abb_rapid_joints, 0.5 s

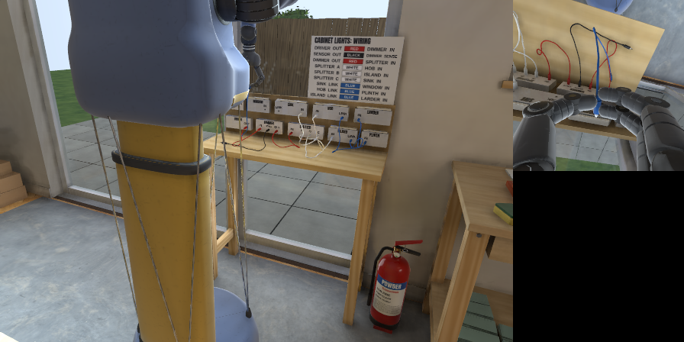R joints 110 17 -115 117 -65 2 89, 655 28 1137, 12 2 -99, -14 99 0, 1, tips 0 -14 159, 15 8 160, -15 11 161. Torso joints 883. Camera -963 -661 1377, 86 34 -37, 38 -93 1
MoveAbsJ [110.0,17.2,-114.7,116.6,-65.0,2.1,89.0], vmax, fine, tool0;
g_MoveTo 1.3;
Set_thumb [0.0,-13.9,159.2];
Set_index [15.2,8.4,159.9];
Set_middle [-15.2,11.4,161.1];
Set_torso [882.9];

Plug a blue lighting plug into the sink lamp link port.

MoveAbsJ [105.5,23.4,-119.8,117.8,-62.5,-5.0,86.3], vmax, fine, tool0;
g_MoveTo 0.0;
Set_thumb [0.0,0.1,149.9];
Set_index [15.2,-1.7,154.0];
Set_middle [-15.2,-1.7,153.8];
